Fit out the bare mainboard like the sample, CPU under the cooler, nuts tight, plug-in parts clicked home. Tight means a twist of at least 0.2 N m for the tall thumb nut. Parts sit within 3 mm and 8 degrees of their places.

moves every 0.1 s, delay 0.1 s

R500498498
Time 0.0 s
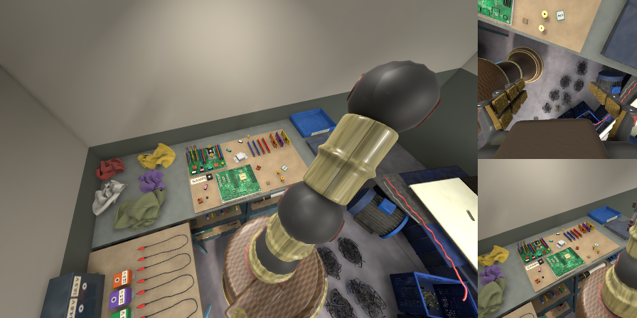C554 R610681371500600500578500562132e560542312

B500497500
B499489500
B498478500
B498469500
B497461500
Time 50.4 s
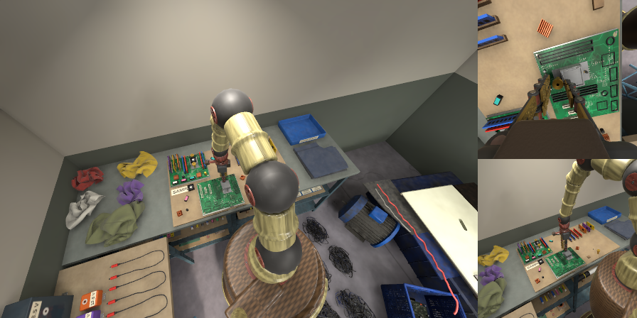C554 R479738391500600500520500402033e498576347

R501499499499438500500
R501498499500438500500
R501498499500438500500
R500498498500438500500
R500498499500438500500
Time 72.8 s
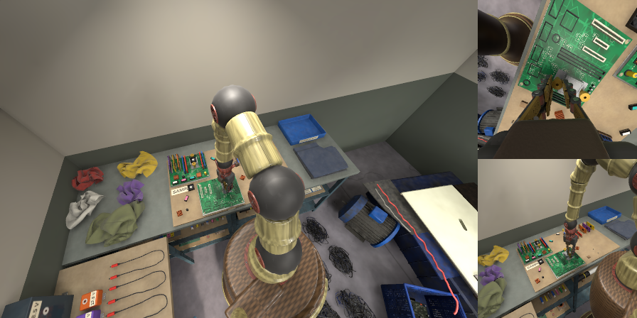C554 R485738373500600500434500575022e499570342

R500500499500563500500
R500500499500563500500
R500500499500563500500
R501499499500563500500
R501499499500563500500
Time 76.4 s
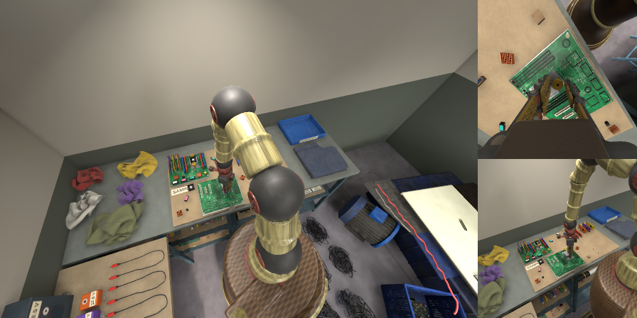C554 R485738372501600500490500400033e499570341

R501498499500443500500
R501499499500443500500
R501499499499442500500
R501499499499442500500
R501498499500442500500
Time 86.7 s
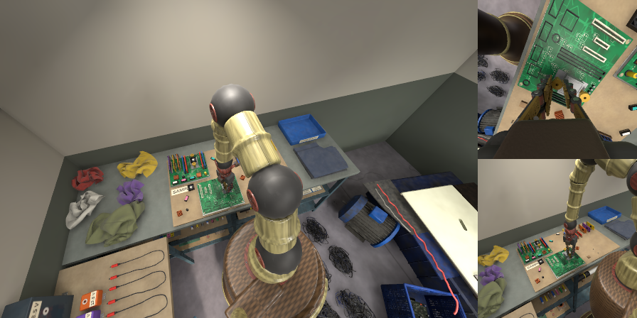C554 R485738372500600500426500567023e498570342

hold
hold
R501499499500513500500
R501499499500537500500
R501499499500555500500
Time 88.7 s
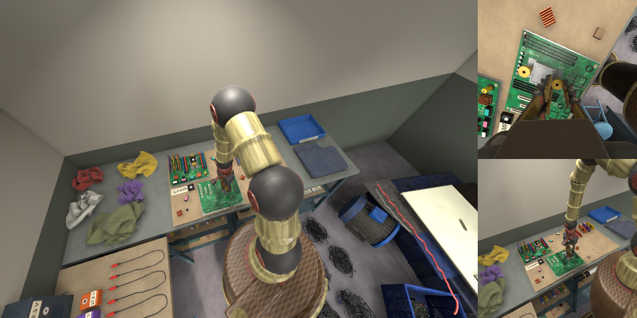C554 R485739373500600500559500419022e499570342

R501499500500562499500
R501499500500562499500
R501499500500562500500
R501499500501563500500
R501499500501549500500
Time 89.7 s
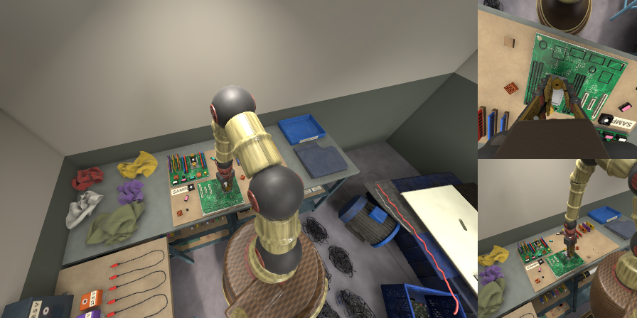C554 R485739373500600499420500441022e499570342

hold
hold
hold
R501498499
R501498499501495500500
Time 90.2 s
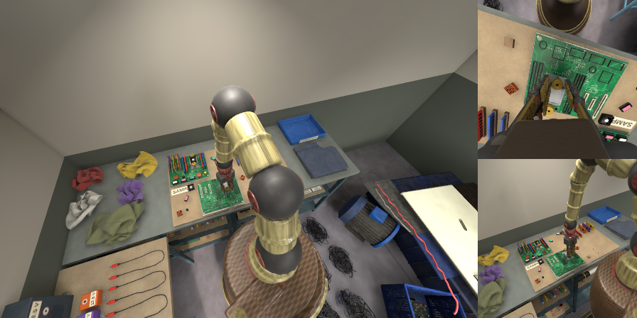C554 R485739372500600499419500441033e499570342

R501498499501475500500
R501499499500453500500
R501499499499441500500
R501499499500438500500
R500498500500438500500
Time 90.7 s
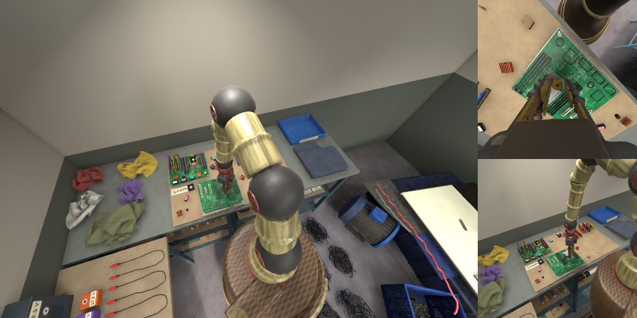C554 R485739372500600500463500407033e499570342

R500498499500438500500
R501498499500438500500
R501499499500437500500
R501499499500438500500
R501499499500438500500
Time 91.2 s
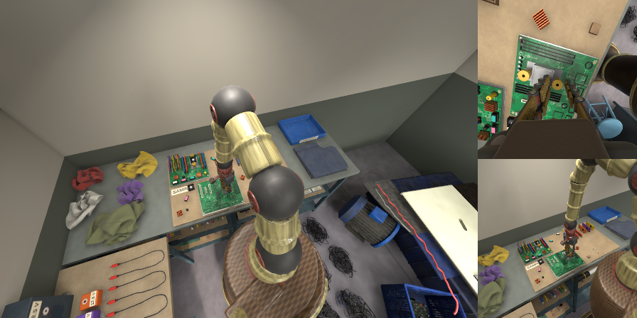C554 R485739373500600500568500426033e499570342

R501498499500438500500
R501498499499438500500
R500498499499438500500
R500499500500438500500
R500499500500438500500
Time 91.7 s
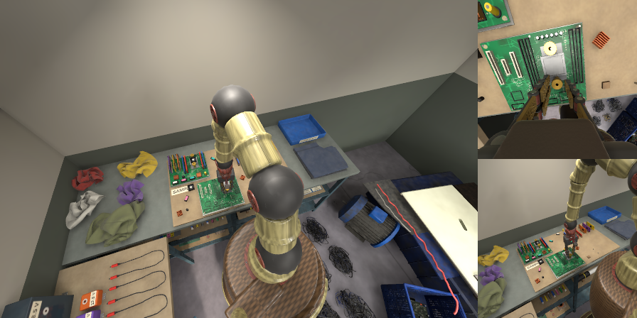C554 R485739372500600499596500528033e499570342

R501499499500438500500
R501498499500438500500
R501498499500438501500
R500498500500437501500
R501499500500438500500
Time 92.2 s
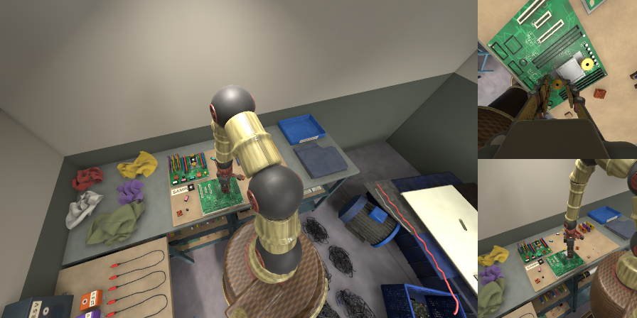C554 R485739372500600500517500599033e499570342

R500499499500438500500
R500498499500442500467
R500498499500462500500
hold
R501499499
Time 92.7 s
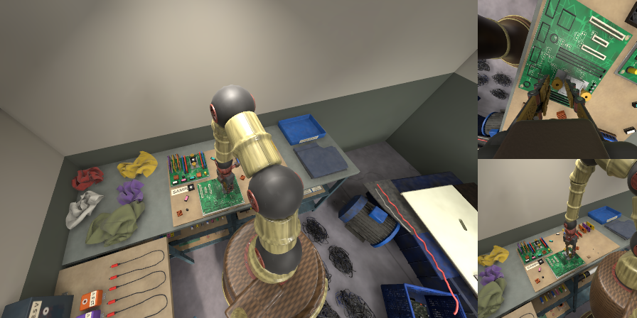C554 R485739372501600499427501568033e499570342

hold
hold
hold
hold
hold
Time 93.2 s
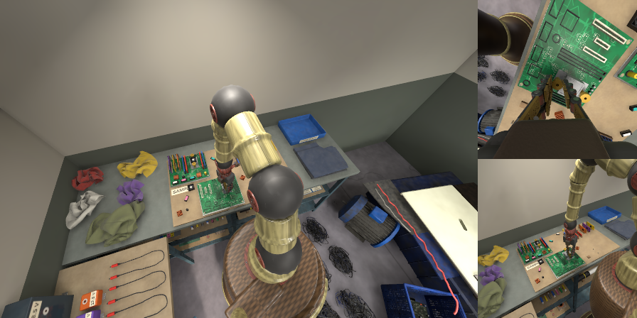C554 R485739372501600499426501567023e499570342

hold
R501498499500504500500
R501499499500524500500
R501499499501547500500
R501499499501560500500
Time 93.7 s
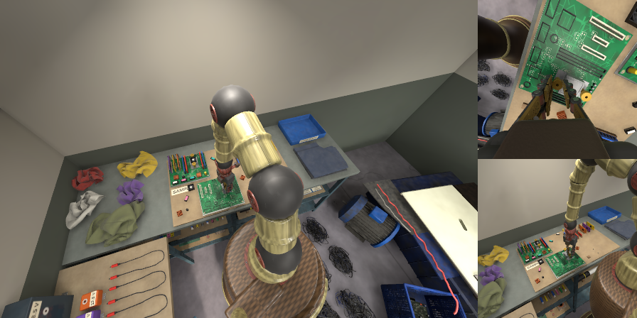C554 R485739372500600499435501576022e499570342

R501499499500562500500
R501499499500562500500
R501499499501562500500
R501499499501562500500
R501499499500562500500
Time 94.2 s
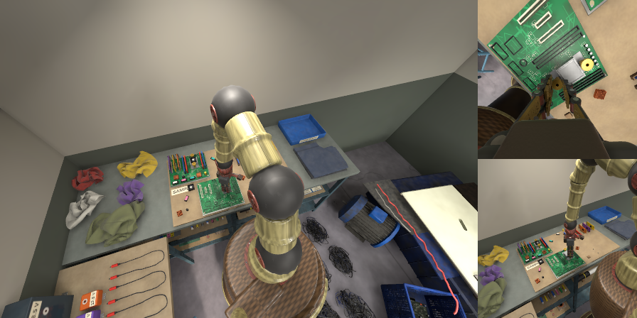C554 R485739372500600499538500592022e499570342

R501499499500562500500
R501499499500562499500
R501499499500562499500
R501499499500562499500
R501499499500562499500
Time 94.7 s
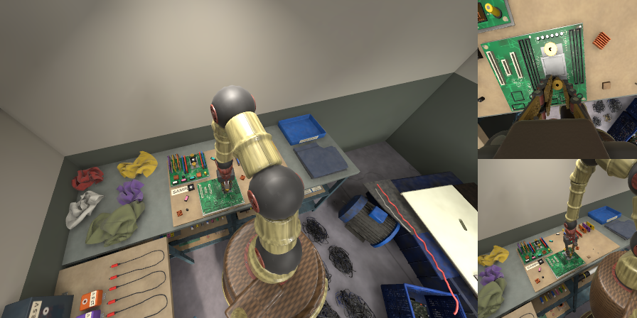C554 R485739372500600500600500507022e499570342

R501499499500562499500
R501499499500562499500
R501499499500562499500
R501499499500562499500
R501499499500563500500
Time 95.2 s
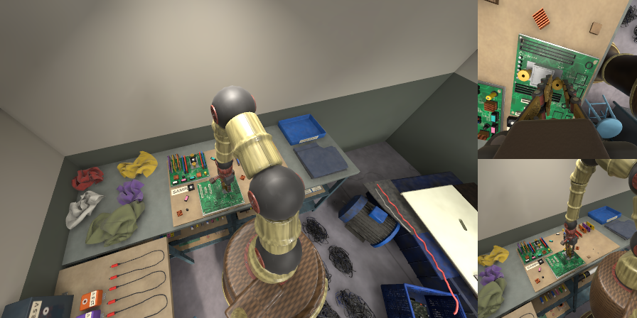C554 R485739373500600500540500408022e499571341

R501499499500563500500
R501499499500562500500
R501499499500562500500
R501499499500558500500
R501499499500538500500
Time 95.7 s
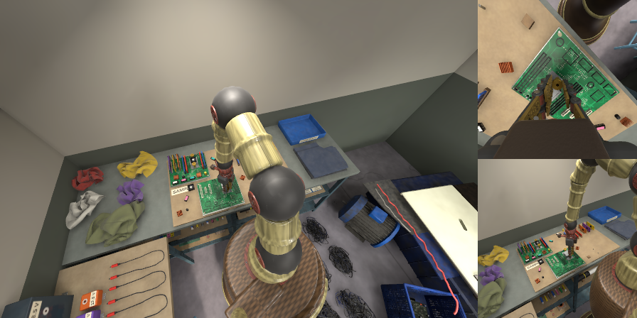C554 R485739372500600500444500417022e499571341

hold
hold
R501498499500500500500
hold
R501498499500500500511
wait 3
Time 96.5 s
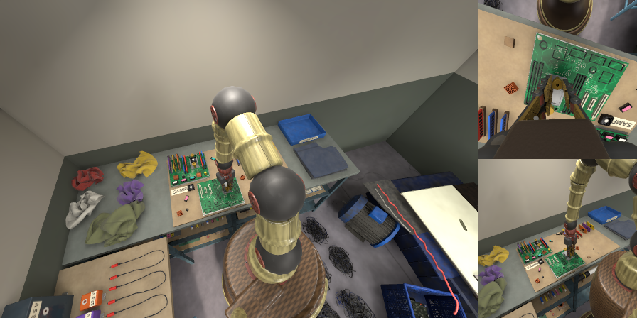C554 R485739372500600500420500440022e499571341

hold
hold
R500499500
hold
R500499500500496500500
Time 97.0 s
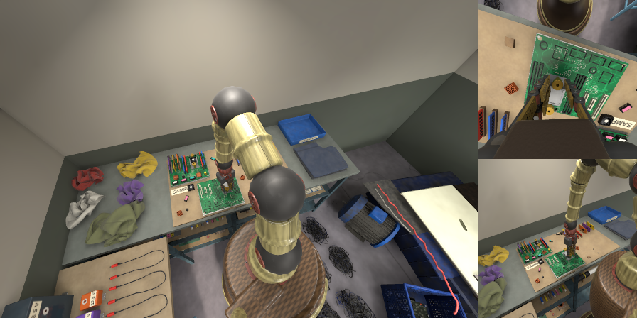C554 R485739372500600500420500440034e499571341

R500498500500476500500
R501498499500453500500
R501498499500441500500
R501499499500438500500
R500499499500438500500
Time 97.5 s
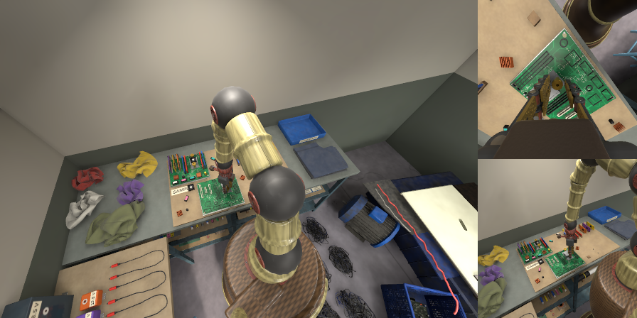C554 R485739372501600500474500404034e499571341

R500499499500438500500
R501498499500439500500
R501498499500439500500
R501498500499438500500
R501499500499438500500
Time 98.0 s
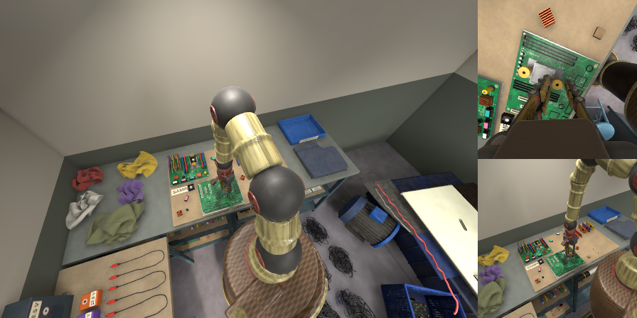C554 R485739372500600500575500433034e499570341

R501499500500438500500
R501499499500438500500
R500498498500438500500
R500499498500439500500
R501499499500439500500
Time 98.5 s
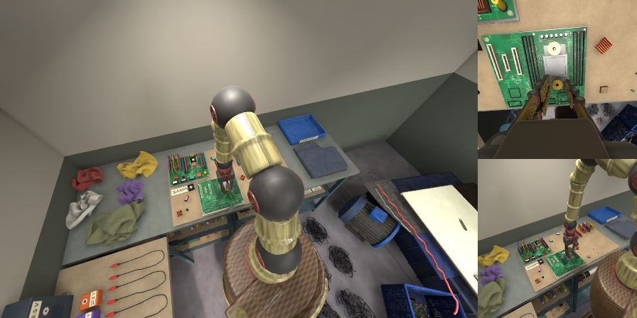C554 R485739372501600500593500538034e499570341

R501499499500438500500
R501498500500438500500
R501498499500438500500
R501498499499439500500
R501499499500439500500
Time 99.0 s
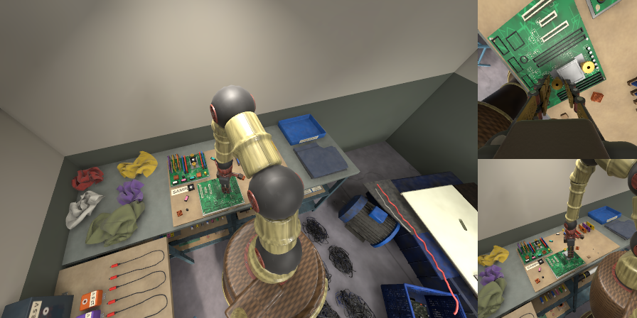C554 R485739372500600500508500600034e499570342

R500499500500438500500
R500498499500438500500
R500498499500438500500
R501498499500442500467
R501499499500463500500
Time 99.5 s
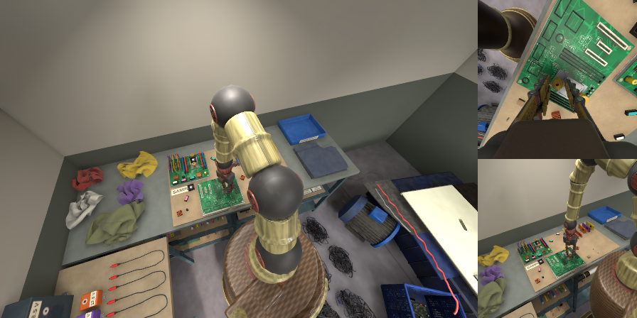C554 R485739372501600500414501552034e499570342

R501499499500486500500
hold
hold
R501498499
hold
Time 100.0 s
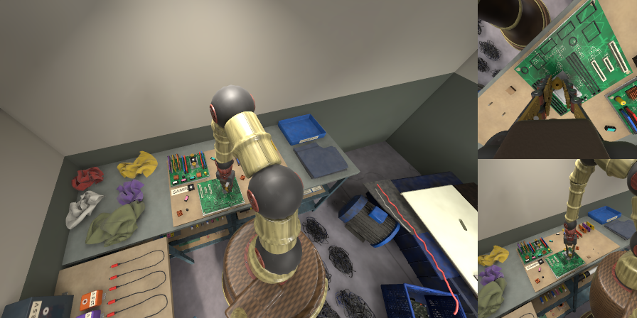C554 R485739372501600500405501532023e499570342

hold
hold
hold
hold
hold
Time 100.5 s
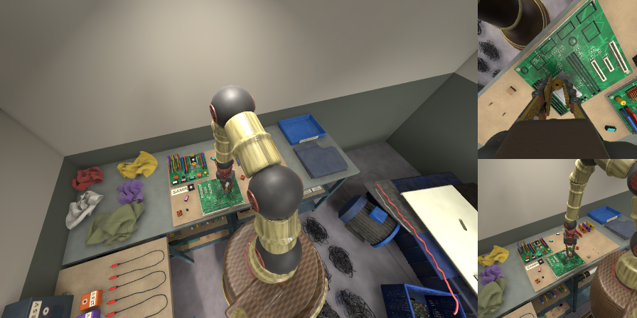C554 R485739372501600500405501532022e499570342

R501498499500523500500
R501498499500546500500
R501498499500557500500
R501498499500558500500
R501498499500558500500
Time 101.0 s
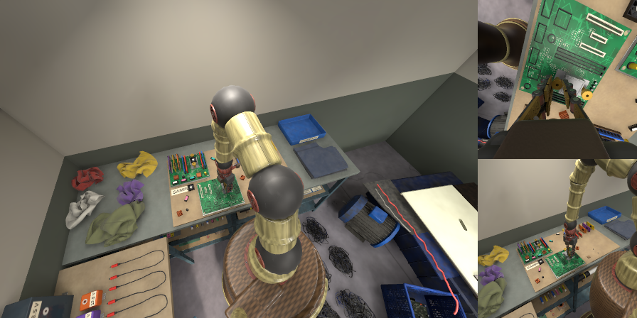C554 R485739372500600500442501581022e499570342

R501498499500558500500
R501498499500558500500
R501498499501558500500
R500498499501558500500
R500498499500558500500
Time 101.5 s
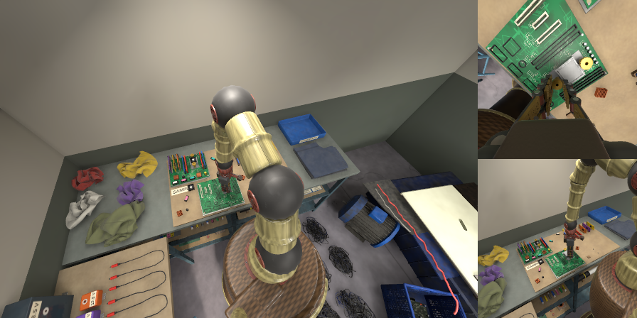C554 R485739372500600500550500586022e499571342

R500498499500558500500
R500498499500558500500
R500498499500558500500
R500498499500558500500
R500498500500558500500
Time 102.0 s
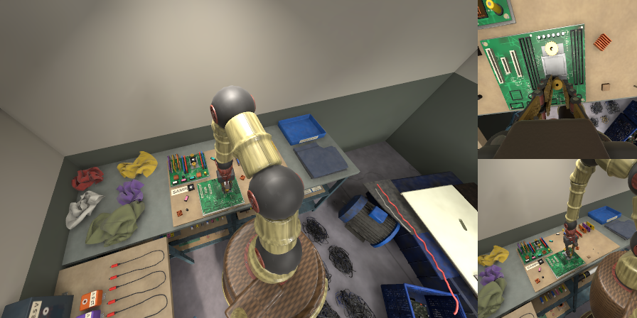C554 R485739372500600500599500511022e499571342

R500498500500558500500
R501498500500558500500
R501498500500558500500
R501498500500559499500
R501498500500559499500
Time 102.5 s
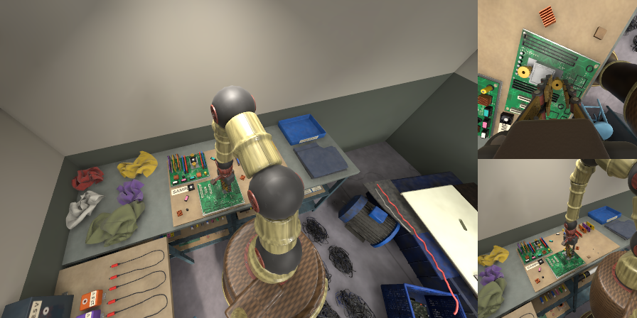C554 R485739373500600499560500420022e499571342

R500498500501559500500
R500498500501559500500
R501498500501559500500
R502498500501556500500
R502498499500537500500
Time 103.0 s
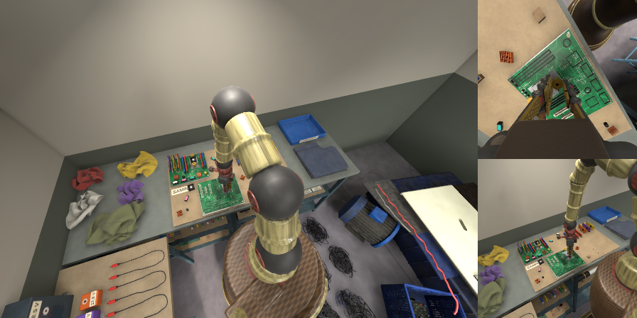C554 R485739373500600500462500407023e499571342

R502498499500516500500
hold
hold
R502498498500502500510
hold
hold
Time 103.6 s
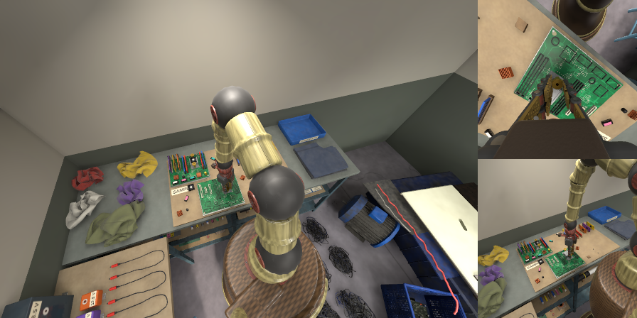C554 R485739373500600500443500418023e499571341

hold
hold
hold
R500498500
R499490500
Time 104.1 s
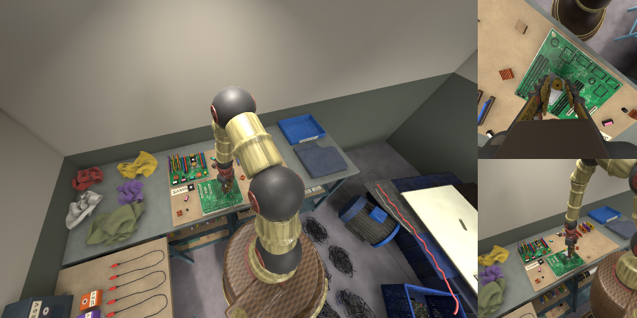C554 R485739372500600500442500418033e499571342

R496481500500498500516
R484480502500492500500
R469487503500485500500
R455496506500479500500
R447503508500475500500
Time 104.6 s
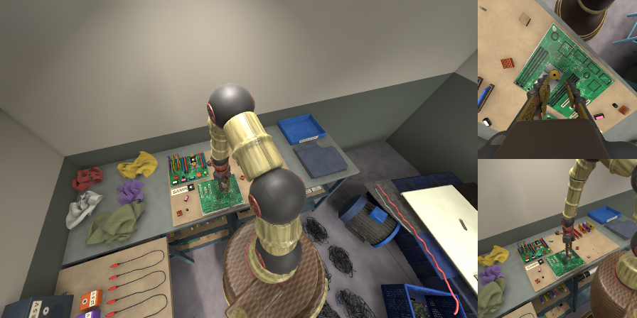C554 R475732374500600500455500411042e493568338

R445506507500474500500
R446507507500474500500
R447507507500474501500
R449507507500474501500
R454507507500477502500
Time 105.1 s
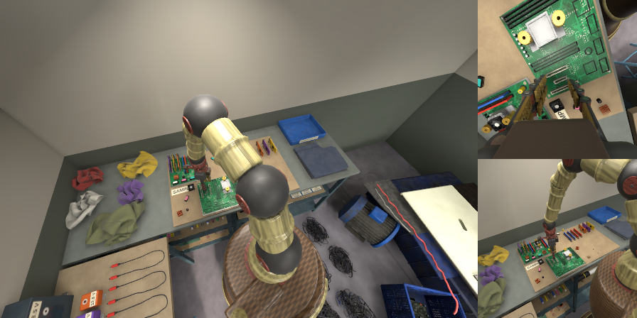C554 R451736378502600500495500400049e481575338

R460508506500480502500
R466508505500483501500
R472509504500486501500
R481510503500490501500
R490509502500494501500
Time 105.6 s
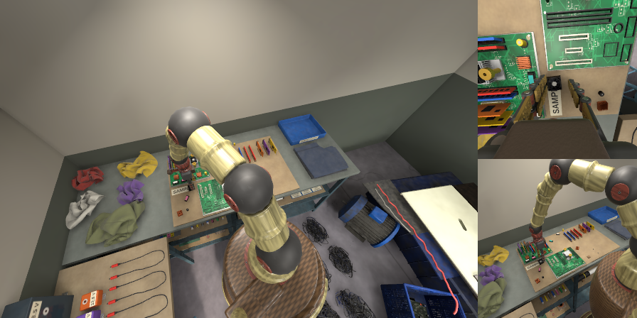C554 R430741381501600500530499405049e469584338

R496505501
hold
hold
R502498499
hold
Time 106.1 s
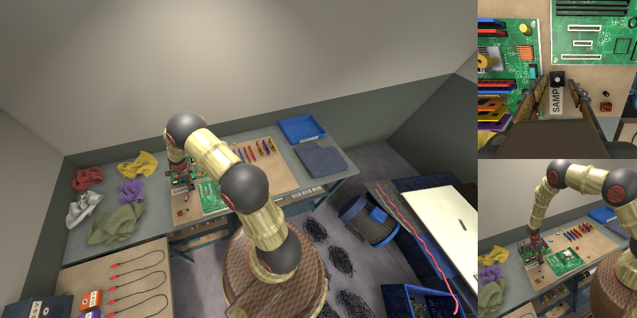C554 R427744381501600500535499406049e467587339

hold
R502499500
hold
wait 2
R502505500
R502512501
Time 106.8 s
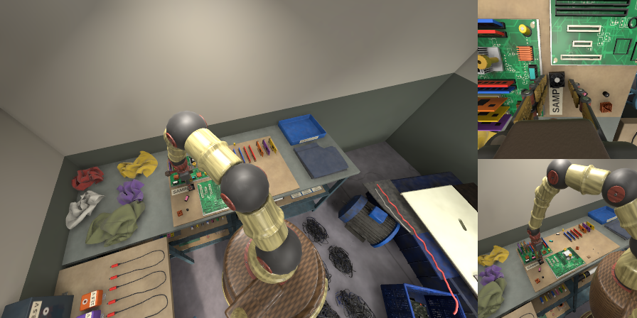C554 R427745381500600500535500406049e467588339

R502515500
R501512500
R502507499
R502501500501500501500
R501497500
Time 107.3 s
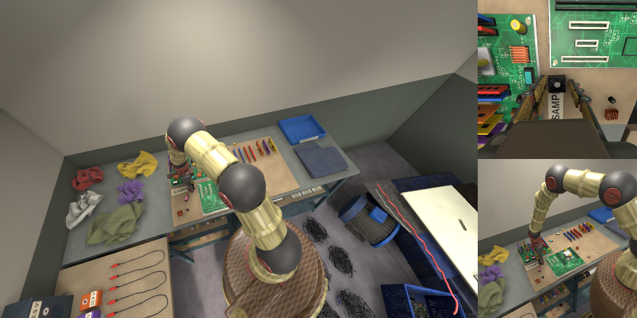C554 R427751381501600500535499406049e466592341

R501497499500500500460
R501498500500500500460
R501499501500500500460
hold
R501498500500500500460
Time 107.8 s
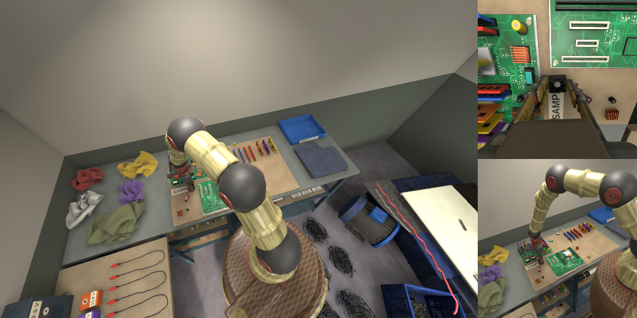C554 R427751382500600500535500406040e466592341

R501498499500500500490
R501498499500500501490
R501498500500500501490
hold
hold
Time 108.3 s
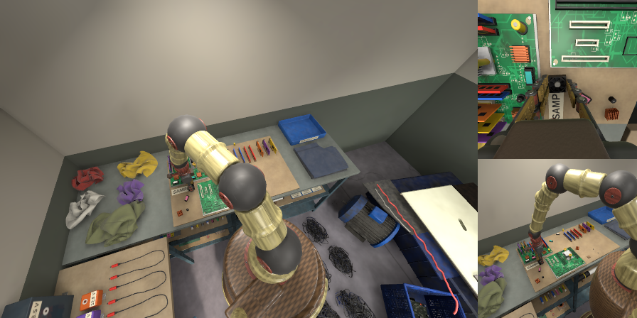C554 R427751382500600500535500406039e466592341

hold
hold
R504488499500497500500
R509477499500494500500
R522470500500484500500
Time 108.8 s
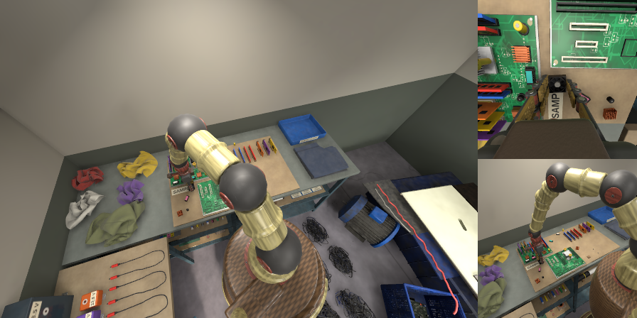C554 R428748381500600500537500407039e467591340

R535472500500474500500
R545477501500467500500
R548482500500464499500
R550485500499462499500
R549485500500462499500
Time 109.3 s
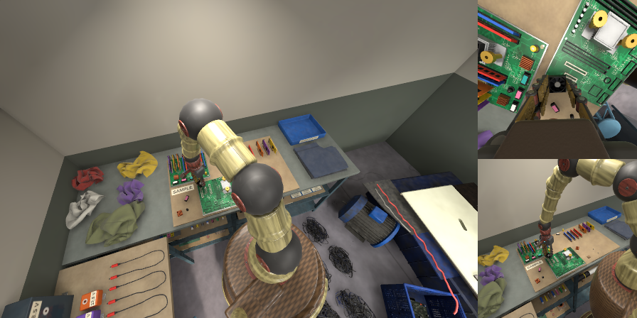C554 R447736382499600500578501438039e478578339

R550486500500462499500
R549487499500462499500
R547488500500463499500
R544491499500466499500
R537497500500471499500
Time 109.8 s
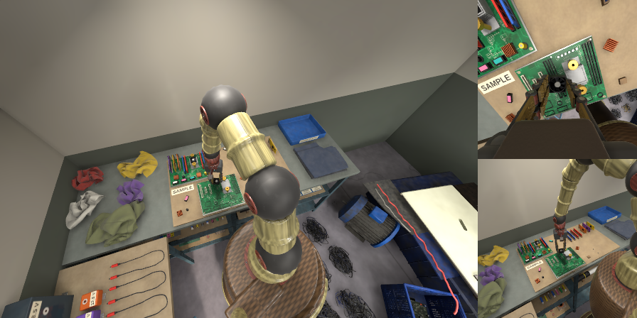C554 R471730382499600500600501501039e493569339

R530504500500476499500
R519510500500484499500
R510512500500492499500
R504508499
hold
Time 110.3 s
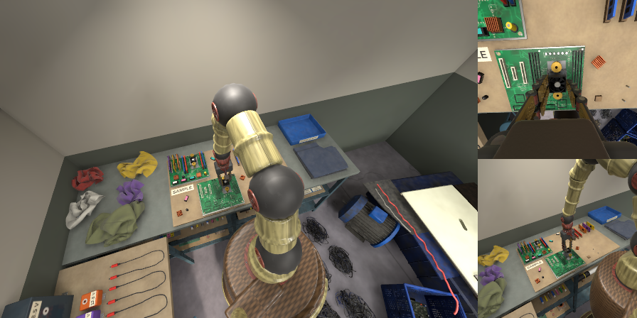C554 R482734382500600499595500531039e499569342

hold
hold
hold
hold
R499499500
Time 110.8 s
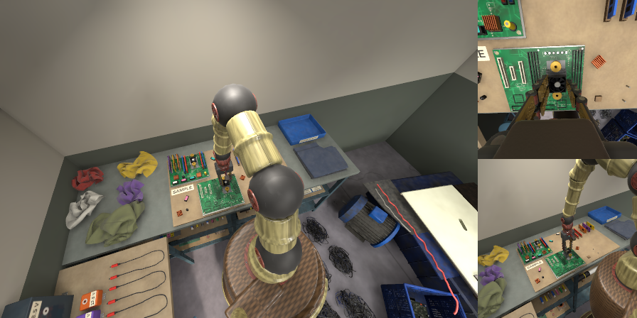C554 R482734382500600499595500531039e500570342

R499499499
hold
hold
hold
R500502499500499501500
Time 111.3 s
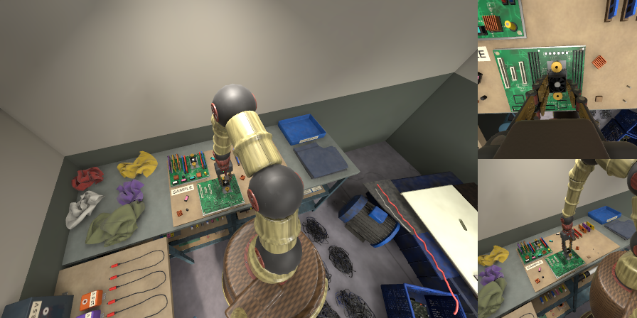C554 R482735382500600499595500531039e499570342

R500506499
R501507499
R501506500501500500500
R500504499
R500504499
